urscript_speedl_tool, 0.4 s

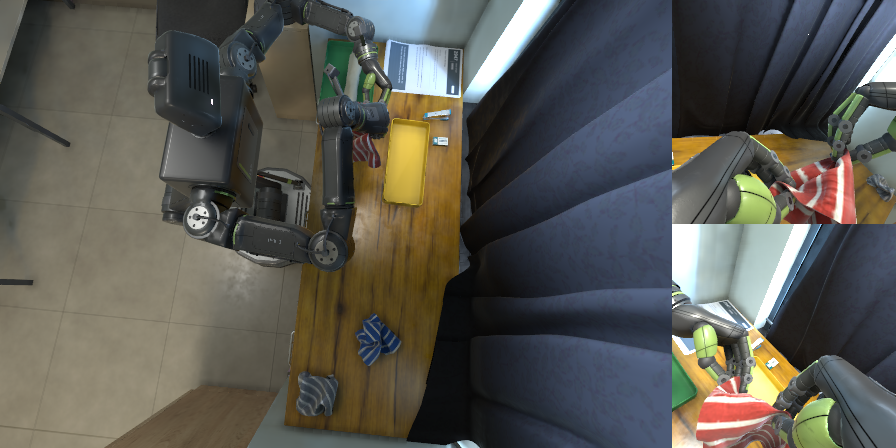R 85 841 448, -5 98 17, 96 1 28, 0, tips 15 44 123, 21 55 126, 4 55 124, -13 50 122, -28 52 109. L 94 895 519, -35 42 -84, -92 0 38, 0, tips 16 -45 122, 20 -56 125, 4 -53 124, -13 -51 122, -27 -53 110. Base. Camera 1922, 0 98 20, 100 0 0

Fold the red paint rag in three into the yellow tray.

speedl(in_tool([0.002, -0.003, -0.054, 0.00, 0.14, 0.00]), a=5) # right
rq_move(224) # right
set_thumb([-0.004, -0.069, 0.022]) # right
set_index([0.003, 0.046, 0.012]) # right
set_middle([-0.001, 0.026, 0.008]) # right
set_ring([0.000, 0.025, 0.000]) # right
set_little([0.000, 0.022, 0.000]) # right
speedl(in_tool([0.050, -0.003, -0.030, 0.04, -0.27, -0.02]), a=5) # left
rq_move(255) # left
set_thumb([0.000, 0.000, 0.000]) # left
set_index([0.000, 0.000, 0.000]) # left
set_middle([0.000, 0.000, 0.000]) # left
set_ring([0.000, 0.000, 0.000]) # left
set_little([0.000, 0.000, 0.000]) # left
set_base([0.000, 0.000, 0.000])
